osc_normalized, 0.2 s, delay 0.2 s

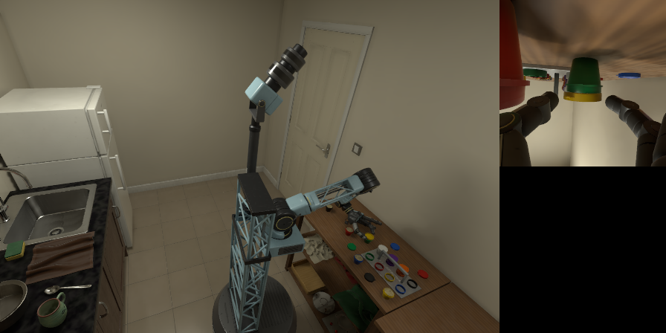R 746 12 65, 31 -87 -38, 94 34 0, 68, tips 0 -47 176, 30 123 158, 0 44 178, -30 125 157. Base. Camera -406 -870 1261, 25 81 -53, 96 -25 7

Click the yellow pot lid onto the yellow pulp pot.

[0.001, -0.003, -0.002, 0.000, 0.000, 0.000, 0.10, 0.000, 0.000, 0.000, 0.000, 0.000, 0.000, 0.000, 0.000, 0.000, 0.000, 0.000, 0.000, 0.000, 0.000, 0.000]
